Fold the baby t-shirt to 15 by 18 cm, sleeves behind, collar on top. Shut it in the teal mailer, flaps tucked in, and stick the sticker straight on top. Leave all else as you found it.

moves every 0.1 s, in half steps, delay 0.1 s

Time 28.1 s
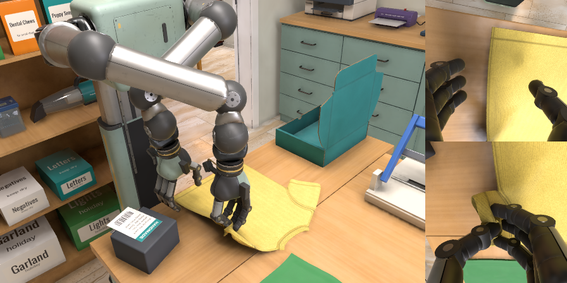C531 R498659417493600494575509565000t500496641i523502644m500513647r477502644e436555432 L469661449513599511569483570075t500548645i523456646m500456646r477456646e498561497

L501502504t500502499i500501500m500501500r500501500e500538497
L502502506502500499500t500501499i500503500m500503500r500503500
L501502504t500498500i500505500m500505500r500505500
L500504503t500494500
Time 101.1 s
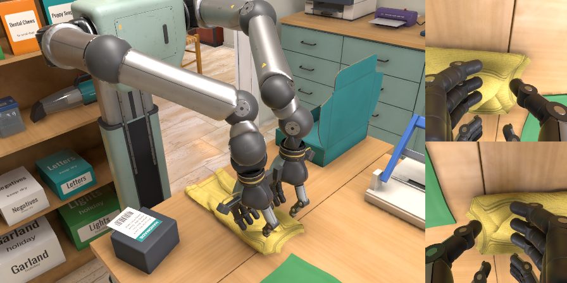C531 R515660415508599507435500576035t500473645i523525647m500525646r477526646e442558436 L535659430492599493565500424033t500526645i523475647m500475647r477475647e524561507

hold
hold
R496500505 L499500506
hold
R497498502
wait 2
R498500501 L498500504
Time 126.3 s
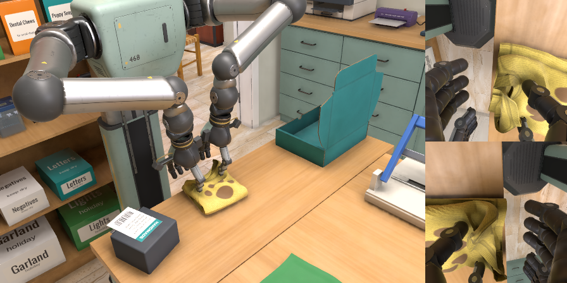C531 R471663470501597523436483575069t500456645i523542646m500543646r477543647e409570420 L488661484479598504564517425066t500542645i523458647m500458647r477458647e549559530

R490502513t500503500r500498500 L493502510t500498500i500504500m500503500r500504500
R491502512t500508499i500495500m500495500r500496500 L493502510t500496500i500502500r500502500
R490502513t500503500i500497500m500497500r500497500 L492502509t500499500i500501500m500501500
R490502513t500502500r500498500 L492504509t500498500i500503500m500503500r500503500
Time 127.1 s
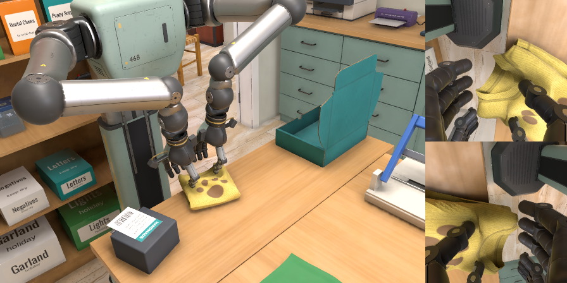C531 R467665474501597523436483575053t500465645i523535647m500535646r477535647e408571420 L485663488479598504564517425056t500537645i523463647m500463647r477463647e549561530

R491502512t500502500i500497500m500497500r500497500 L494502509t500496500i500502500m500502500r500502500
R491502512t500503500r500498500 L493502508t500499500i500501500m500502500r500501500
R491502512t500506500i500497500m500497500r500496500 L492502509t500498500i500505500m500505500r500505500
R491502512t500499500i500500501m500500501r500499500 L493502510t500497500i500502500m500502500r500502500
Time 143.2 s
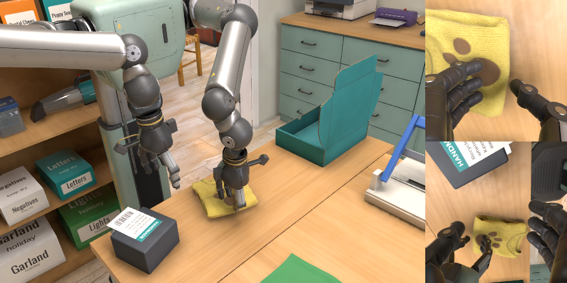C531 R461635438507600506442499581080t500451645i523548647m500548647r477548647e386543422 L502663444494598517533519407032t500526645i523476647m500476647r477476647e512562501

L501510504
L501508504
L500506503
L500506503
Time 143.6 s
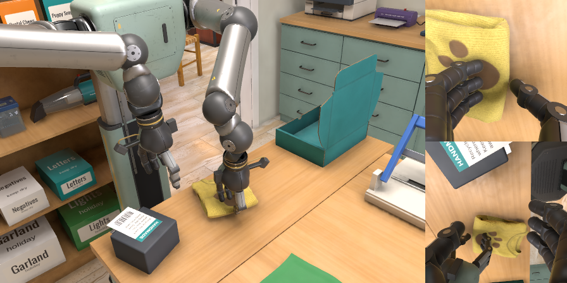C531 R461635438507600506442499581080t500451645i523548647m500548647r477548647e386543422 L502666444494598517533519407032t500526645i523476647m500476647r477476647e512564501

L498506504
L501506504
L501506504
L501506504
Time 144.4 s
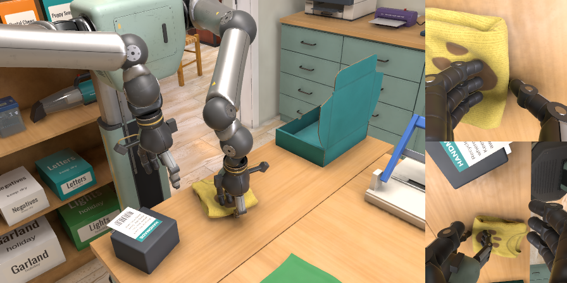C531 R461635438507600506442499581080t500451645i523548647m500548647r477548647e386543422 L502669444494598517533519407032t500526645i523476647m500476647r477476647e511566500

Lr500499500
hold
hold
Li500501500
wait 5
L498500504
L498502504t500499500i500502500m500502500r500502500
L499502506501502502500t500498500i500501500
L499502508504502502500t500493498i500504499m500504499r500504499
Lt500486496i500507498m500507498r500507498
L496502508t500481493i500510497m500510497r500510497
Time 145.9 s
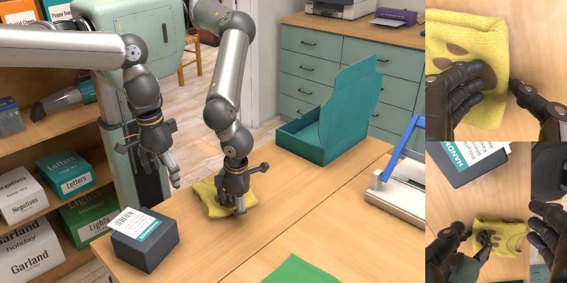C531 R461635438507600506442499581080t500451645i523548647m500548647r477548647e386543422 L502669444493598519532520407028t500524644i523477646m500478647r477478646e510566500

L498500507i500509498m500509498r500509498
L499500508t500489496i500508498m500507498r500507498
L499500508501500502500t500494499i500506499m500506499r500506499
Li500505500
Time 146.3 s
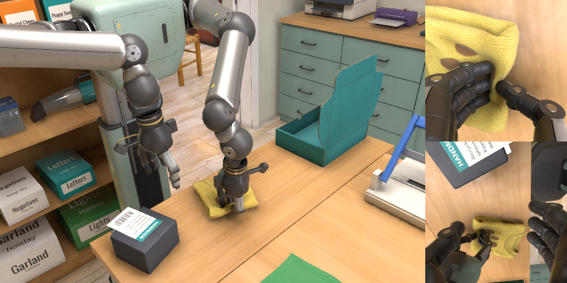C531 R461635438507600506442499581080t500451645i523548647m500548647r477548647e386543422 L502670445493598519532520408003t500507639i523487644m500487644r477487644e511566500

L499500506503500500500t500496500i500504500m500505499
L498500507t500495499i500504500m500506499r500503500
L498500507i500504499m500507499r500503500
L499500508t500494498i500505499m500508498r500504500
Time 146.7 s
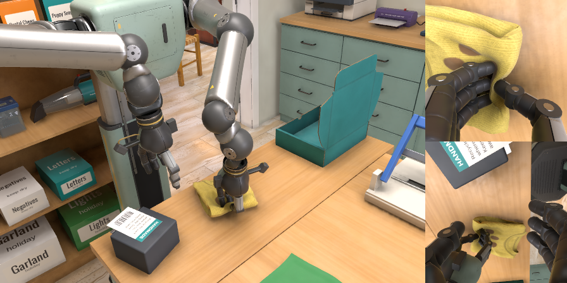C531 R461635438507600506442499581080t500451645i523548647m500548647r477548647e386543422 L501670445493597521532522408001t500506640i523490644m500487645r477491644e509567500

L499500508
L499502508501500502500t500493497i500504499m500509497r500503499
Lt500492496i500504499m500510497r500503499
L498502507t500491496i500504499r500503499
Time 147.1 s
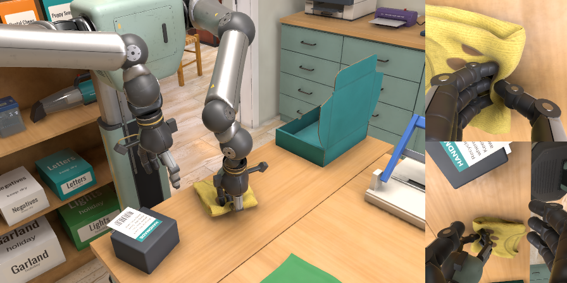C531 R461635438507600506442499581080t500451645i523548647m500548647r477548647e386543422 L501670446492597521532523408001t500506641i523493644m500488646r477494644e510567500

L499502508
L499502508503500500500
L497502510i500503499
L497502510t500491496m500511497r500502500
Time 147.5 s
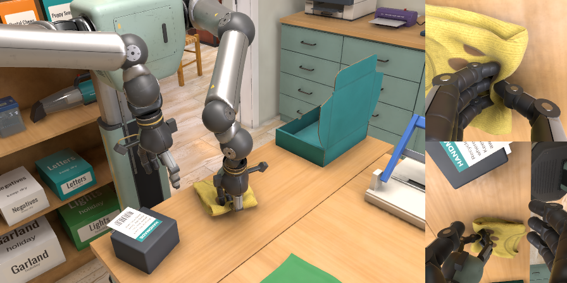C531 R461635438507600506442499581080t500451645i523548647m500548647r477548647e386543422 L501670447492597523532524408001t500506641i523495644m500488646r477495643e509567500

hold
Li500503499m500511496r500503499
Lt500490495m500511496
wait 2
L499500506
L499498506
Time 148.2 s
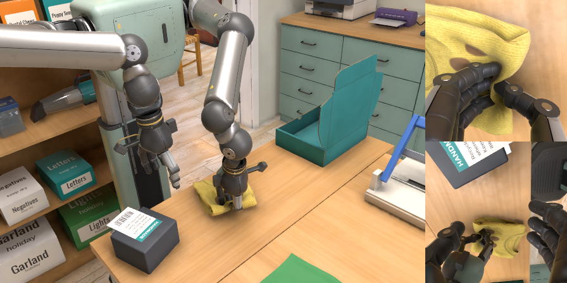C531 R461635438507600506442499581080t500451645i523548647m500548647r477548647e386543422 L501670447492597523532524408000t500506641i523496643m500488646r477496643e510567500

L499494506500498500500
L500492507
L499490506500498500500
L501486504m500512496
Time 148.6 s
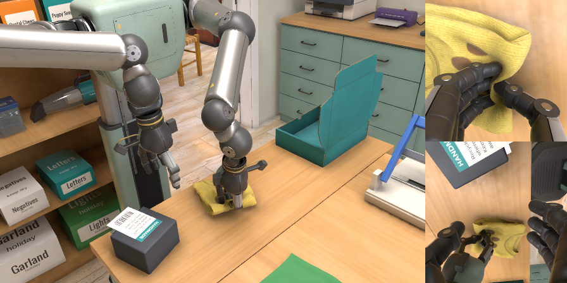C531 R461635438507600506442499581080t500451645i523548647m500548647r477548647e386543422 L501669448492597523533524409000t500506641i523496643m500488647r477497643e510566500

L501484504498498501500
L499486506498496501500i500502500
L499486506500496500500
L501482504
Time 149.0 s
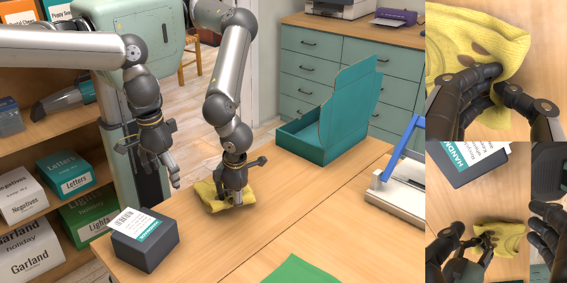C531 R461635438507600506442499581080t500451645i523548647m500548647r477548647e386543422 L501666448491597522535524409000t500505641i523497643m500488647r477497643e512564501

L499480506500496500500t500490495i500502499
L499480506
L500478507500496500500
L500476507500494500500
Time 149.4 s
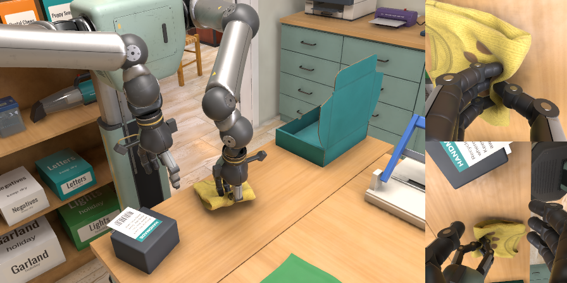C531 R461635438507600506442499581080t500451645i523548647m500548647r477548647e386543422 L501662448491597522537524410000t500505641i523498643m500487647r477497643e513562501

L502474506500490500500t500490495m500513495r500502500
L502472509500484500500
L503468510500480500500
L506466511500478500500t500489495i500502500r500502499e520474513
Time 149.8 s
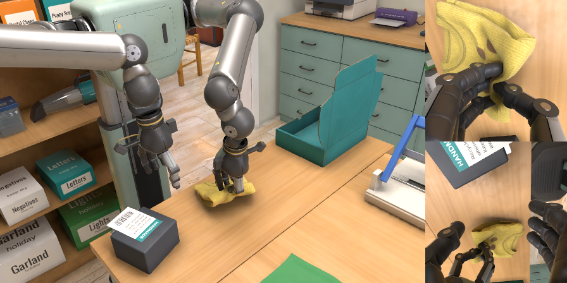C531 R461635438507600506442499581080t500451645i523548647m500548647r477548647e386543422 L501655449488597521547524415000t500505641i523498643m500487647r477498644e518557504

L504464512501478502500e519466516
L505462514500478500500
L506464515500478500500i500502499m500514495r500502499
L508464517500478500500t500489494e526478521
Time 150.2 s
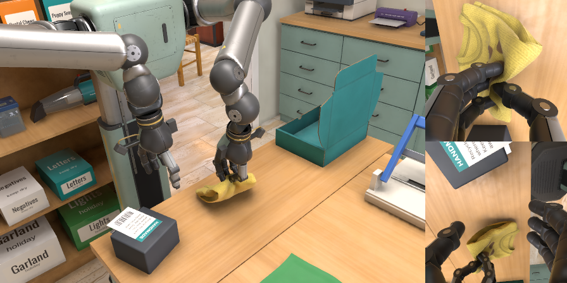C531 R461635438507600506442499581080t500451645i523548647m500548647r477548647e386543422 L502648451485597519560524423000t500505642i523498643m500487647r477498643e522552507

L509470518500478500500i500502499e523474520
L509474518501476502500m500515495e527484522
L509478518501472502500e530494523
L512482519500470500500r500502500
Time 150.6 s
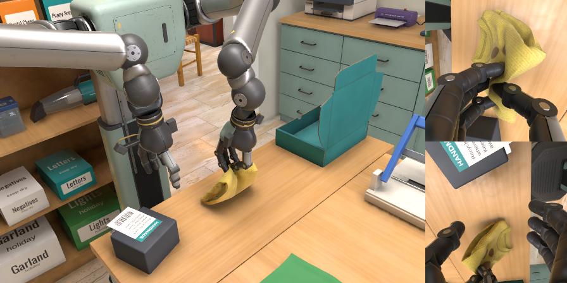C531 R461635438507600506442499581080t500451645i523548647m500548647r477548647e386542422 L504642454481597516572525436000t500504642i523499643m500487648r477499643e528547512

L513484520500468500500
L515486524500468500500e537496532
L518486527500468500500t500489494e535488536
L519486528500466500500m500515494e536492538
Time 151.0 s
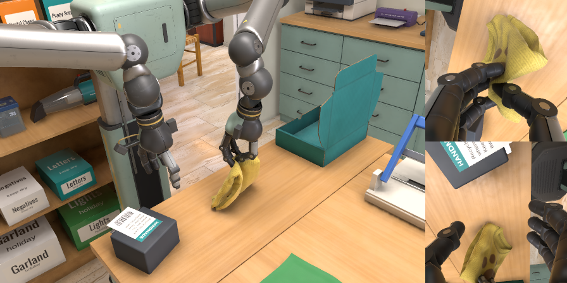C531 R461635438507600506442499581080t500451645i523548647m500548647r477548647e386543422 L507639458478597511586524455000t500504642i523499643m500487648r477500643e537546519

L520488527500468500500
L523488528500468500500i500502499
L523490528500468500500
L522492529500468500500
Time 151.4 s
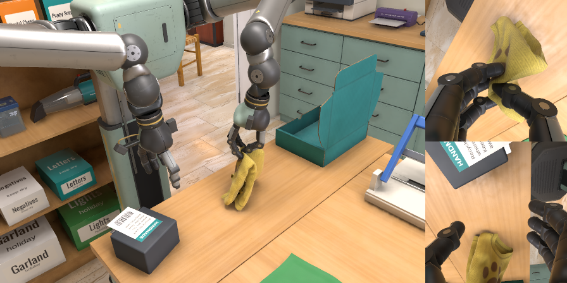C531 R461635438507600506442499581080t500451645i523548647m500548647r477548647e386543422 L512637463476597505594524478000t500504642i523500643m500487648r477500643e545545528

L523494530500468500500i500501500r500501499
L522496529500470500500
L522496526500470500500
L522498526500472500500
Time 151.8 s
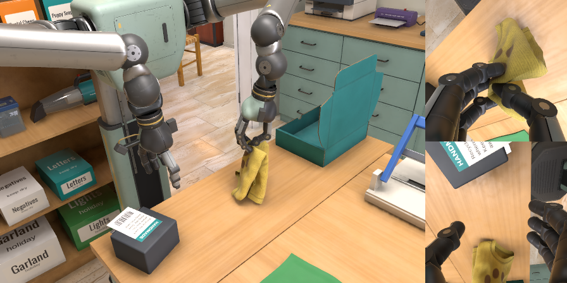C531 R461635438507600506442499581080t500451645i523548647m500548647r477548647e386543422 L517636469476597500597524501000t500504641i523500643m500487648r477500643e552547538

L522498526500474500500
L522498526500476500500
L522498526500476500500
L522500523500478500500
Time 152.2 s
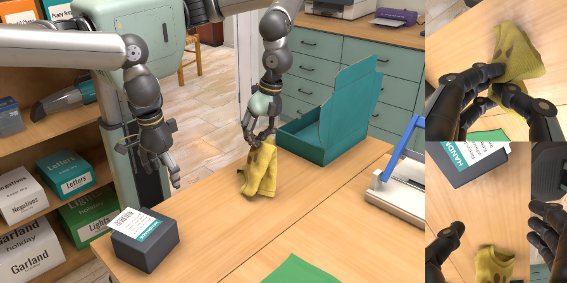C531 R461635438507600506442499581080t500451645i523548647m500548647r477548647e386543422 L522636474476597495595524521000t500504641i523500643m500487648r477500643e557549547

L522500523500478500500e512504529
L520500523500478500500e510498530
L520498523500480500500e510502530
L520498523500482500500
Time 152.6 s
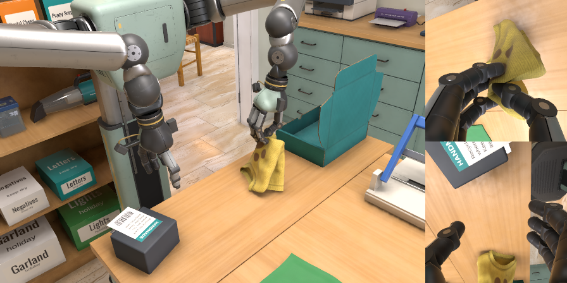C531 R461635438507600506442499581080t500451645i523548647m500548647r477548647e386543422 L527636479477597491590525536000t500504641i523500643m500487648r477500643e561550555

L518500521500482500500
L520500520500482500500
L519500518500482500500
L516500518500484500500
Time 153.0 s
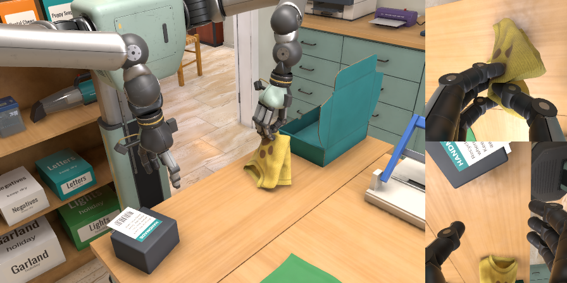C531 R461635438507600506442499581080t500451645i523548647m500548647r477548647e386543422 L531636483478597488584525548000t500504641i523500643m500487648r477500643e563551562

L515500516499486498500
L515500516499486498500
L514500515502488499500
L512500513502490499500
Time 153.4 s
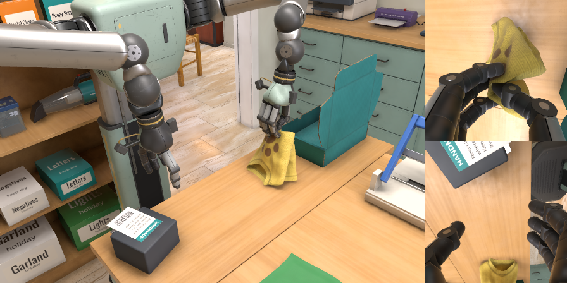C531 R461635438507600506442499581080t500451645i523548647m500548647r477548647e386543422 L535637486481597485578525557000t500504641i523500643m500487648r477500643e564553568

L510500513500490500500
L507500510500492500500
L505500506
L500498503500498500500
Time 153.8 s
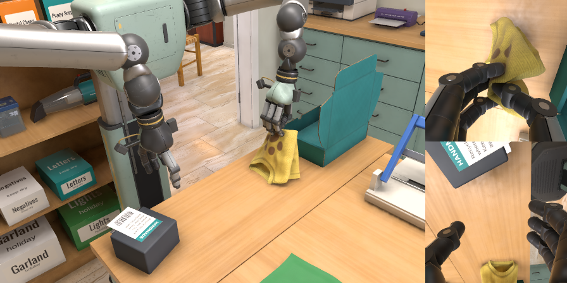C531 R461635438507600506442499581080t500451645i523548647m500548647r477548647e386543422 L537637488482597484574524562000t500504641i523500643m500487648r477500643e565553571

hold
hold
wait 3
L498500501
hold
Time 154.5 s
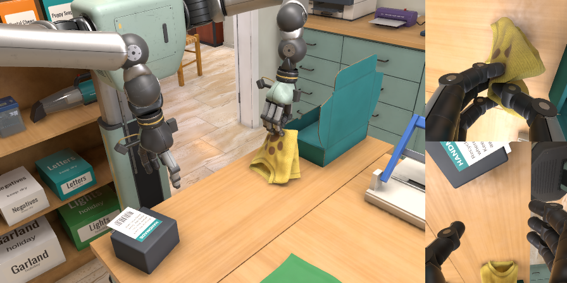C531 R461635438507600506442499581080t500451645i523548647m500548647r477548647e386543422 L537637488482597484574524563000t500504641i523500643m500487648r477500643e565553571

hold
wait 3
L501496504
L506494508
L508494511
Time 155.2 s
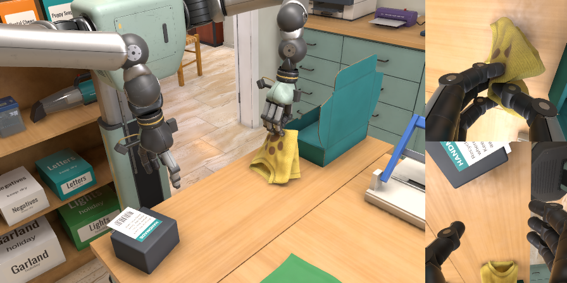C531 R461635438507600506442499581080t500451645i523548647m500548647r477548647e386543422 L538637489482597484574524563000t500504641i523500643m500487648r477500643e565553572

L510494513
L512494513
L514494515
L514494515
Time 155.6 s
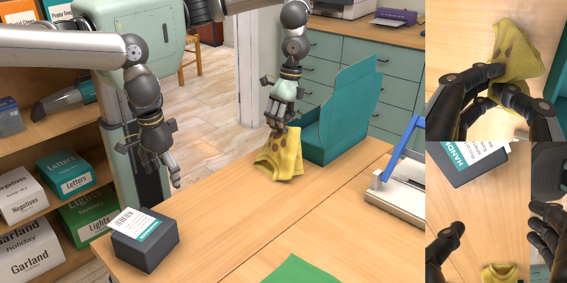C531 R461635438507600506442499581080t500451645i523548647m500548647r477548647e386543422 L541636491482597484574524563000t500504641i523500643m500487648r477500643e565553574

L515494516
L518494517
L518494517e501494514
L519494518e500492517
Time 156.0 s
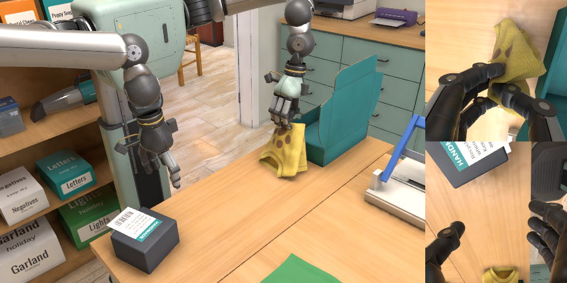C531 R461635438507600506442499581080t500451645i523548647m500548647r477548647e386543422 L544635494482597484574524563000t500504641i523500643m500487648r477500643e565553578

L520494520
L521496522
L521494522
L522496523
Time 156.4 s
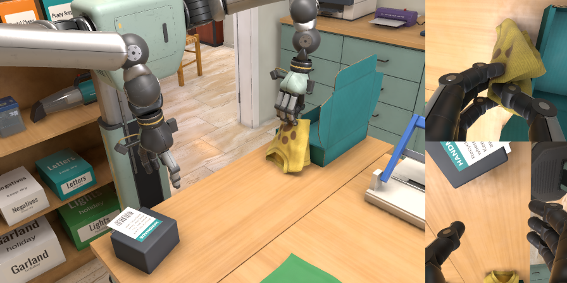C531 R461635438507600506442499581080t500451645i523548647m500548647r477548647e386543422 L549634498482597484574524563000t500504641i523500643m500487648r477500643e565553582

L524496522
L525498524
L525498524
L526500525
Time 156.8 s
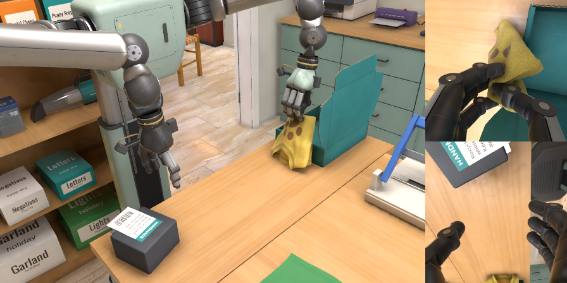C531 R461635438507600506442499581080t500451645i523548647m500548647r477548647e386543422 L555634503482597484574524563000t500504641i523500643m500487648r477500643e565553587

L526500525e498492517
L528502527e496484518
L528502527e497492520
L528502527
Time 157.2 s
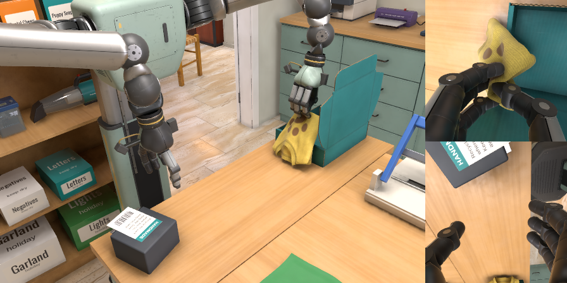C531 R461635438507600506442499581080t500451645i523548647m500548647r477548647e386543422 L562635509482597484574524563000t500504641i523500643m500487648r477500643e565552592

L529502528
L529504526
L529504526
L526506525
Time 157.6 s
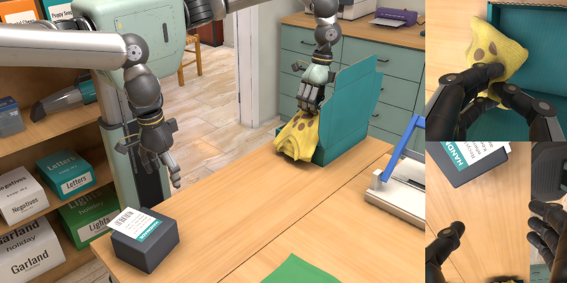C531 R461635438507600506442499581080t500451645i523548647m500548647r477548647e386543422 L568636515482597484574524563000t500504641i523500643m500487648r477500643e564553596

L526506525500500497500
L525510526504500495500
L525512524504500495500
L524514522504500495500
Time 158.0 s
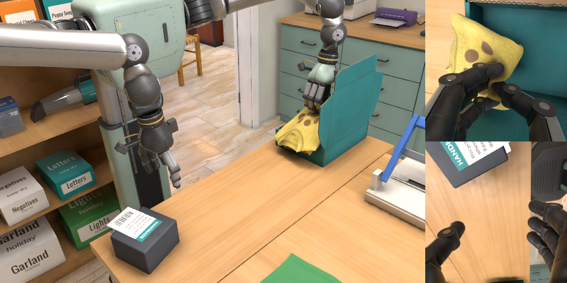C531 R461635438507600506442499581080t500451645i523548647m500548647r477548647e386543422 L575638520483598486575522563000t500504641i523500643m500487648r477500643e564555600

L524516522504500495500
L524520522504500495500
L521520522504500495500e501500494
L520520520505500496500e501496494
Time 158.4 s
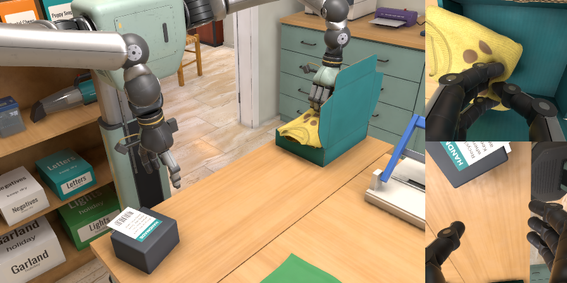C531 R461635438507600506442499581080t500451645i523548647m500548647r477548647e386543422 L581643525487598488575518563000t500504641i523500643m500487648r477500643e564556601

L519520518504500495500
L516520518505500494500
L516520518505500494500
L515520516505500494500
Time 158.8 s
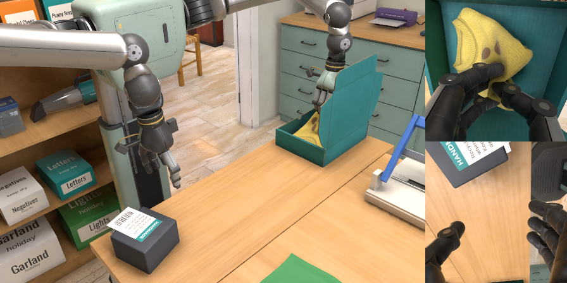C531 R461635438507600506442499581080t500451645i523548647m500548647r477548647e386543422 L585648529490599492576513564000t500504641i523500643m500487648r477500642e564556600

L512520513507500492500
L511522512506500491500
L511522512504500492500
L508520511504500495500
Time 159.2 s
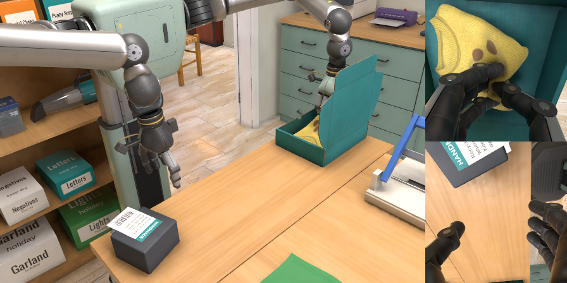C531 R461635438507600506442499581080t500451645i523548647m500548647r477548647e386543422 L589653532496600496576506564000t500504641i523500643m500487648r477500642e564557599

L507518510504500495500
L508518507505500494500
L508518507505500494500
L505516506504498495500
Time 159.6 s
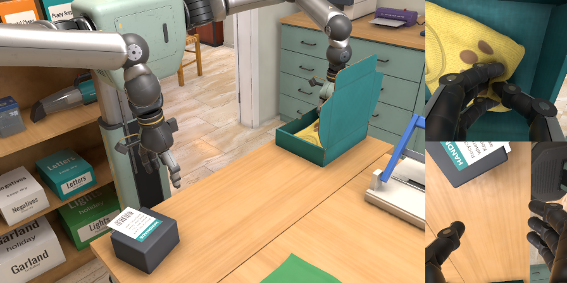C531 R461634438507600506442499581080t500451645i523548647m500548647r477548647e386543422 L591658534500600500577501564000t500504641i523500643m500487648r477500643e565559598

L502514506502498496500
L502514506502500496500
L501514504502500496500
L501512504503500498500
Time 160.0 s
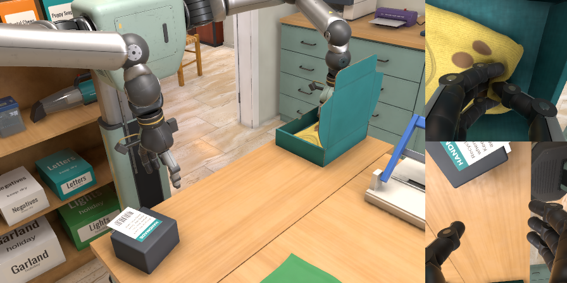C531 R461635438507600506442499581080t500451645i523548647m500548647r477548647e386543422 L593661535502600501576497565000t500504641i523500643m500487648r477500642e565560597

L500508503503500498500
L498504501
hold
L498498501
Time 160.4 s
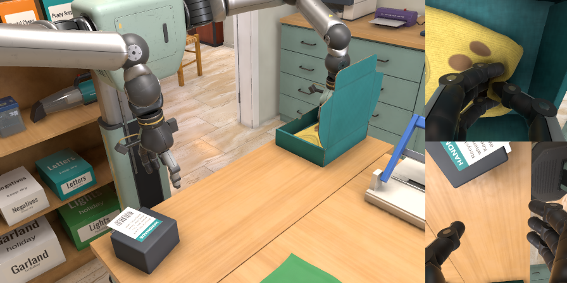C531 R461635438507600506442499581080t500451645i523548647m500548647r477548647e386543422 L593663536504600503576495565000t500504641i523500643m500487648r477500642e565561596

hold
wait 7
L499504498
L499508498
L499510498502500499500
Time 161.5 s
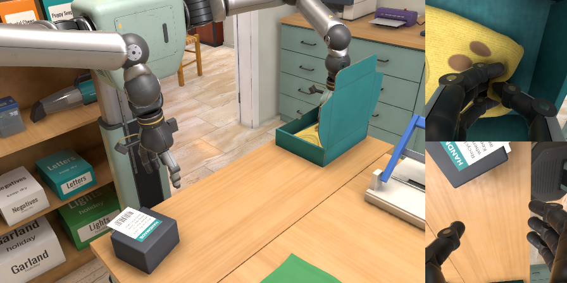C531 R461635438507600506442499581080t500451645i523548647m500548647r477548647e386543422 L593664535504600503576495565000t500504641i523500643m500487648r477500642e565561595

L500510497
L500508497
L500506500500500497500
L500506500
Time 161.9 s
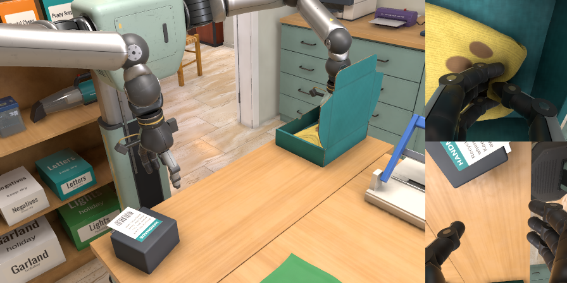C531 R461635438507600506442499581080t500451645i523548647m500548647r477548647e386543422 L594666535504600504576494565000t500504641i523500643m500487648r477501642e566562593

L500506500
L500504500
L500504500502502499500
Lt500493497i500498500m500512495r500498501
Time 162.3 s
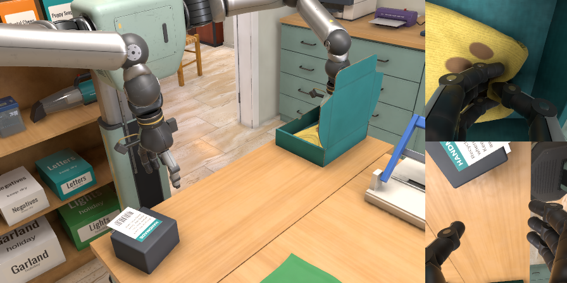C531 R461635438507600506442499581080t500451645i523548647m500548647r477548647e386543422 L594667534505600504576493564000t500504641i523500643m500487648r477501642e566562592

L501504502502500496500t500502501i500493502m500507497r500493503
L502502503504498495500t500509503i500488504m500502499r500488504
L501502504504500495500t500509504m500503499
L502502503502500496500t500512503i500488503m500499499r500488503
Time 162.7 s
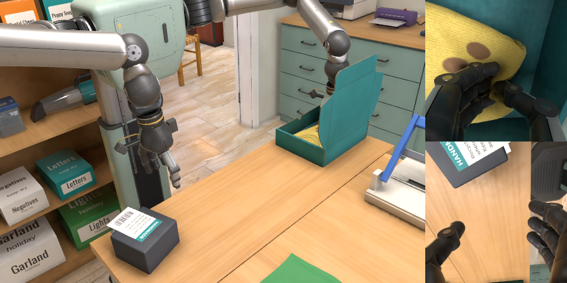C531 R461635438507600506442499581080t500451645i523548647m500548647r477548647e386543422 L595667535508600506576490564003t500508643i523494645m500488647r477494645e566562592

L501500504502500496500t500508502i500492502m500500499r500492502
L501500504505500496500i500489502m500496500r500489502
L501500504505500496500t500501500i500492502m500498500r500492502
L500500503502500496500t500503499i500489501m500495500r500490501
